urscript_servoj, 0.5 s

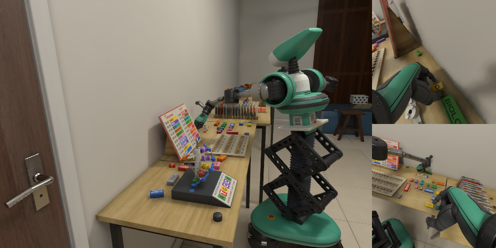R joints 134 104 -102 138 -65 68 -160, 336 -212 270, -19 40 -90, 90 44 0, 25, tips 15 19 124, 15 74 125, 7 43 74, -10 40 66, -21 39 60. L joints 89 9 -105 36 59 -90 150, 678 250 15, 33 12 -93, 35 -94 0, 17, tips 16 -24 124, 15 -69 125, 6 -43 74, -10 -40 66, -22 -39 59. Torso joints 213. Base. Camera -622 1466 519, 73 -63 -25, -66 -75 -4
servoj([2.3373, 1.8086, -1.7821, 2.4163, -1.1270, 1.1851, -2.7891]) # right
rq_move(189) # right
set_thumb([0.015, 0.019, 0.124]) # right
set_index([0.015, 0.074, 0.125]) # right
set_middle([0.007, 0.043, 0.074]) # right
set_ring([-0.010, 0.040, 0.066]) # right
set_little([-0.021, 0.039, 0.060]) # right
servoj([1.5533, 0.1589, -1.8250, 0.6221, 1.0354, -1.5790, 2.6222]) # left
rq_move(210) # left
set_thumb([0.016, -0.024, 0.124]) # left
set_index([0.015, -0.069, 0.125]) # left
set_middle([0.006, -0.043, 0.074]) # left
set_ring([-0.010, -0.040, 0.066]) # left
set_little([-0.022, -0.039, 0.059]) # left
set_torso([0.213])
set_base([0.000, 0.000, 0.0000])

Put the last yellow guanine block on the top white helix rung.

servoj([2.3378, 1.8078, -1.7817, 2.4160, -1.1267, 1.1853, -2.7884]) # right
set_ring([-0.010, 0.041, 0.066]) # right
servoj([1.5547, 0.1585, -1.8252, 0.6173, 1.0345, -1.5812, 2.6174]) # left
rq_move(238) # left
set_thumb([0.015, -0.032, 0.124]) # left
set_index([0.015, -0.061, 0.125]) # left
set_middle([0.006, -0.044, 0.073]) # left
set_ring([-0.010, -0.041, 0.066]) # left
set_little([-0.021, -0.039, 0.059]) # left
set_base([0.000, 0.000, 0.0002])
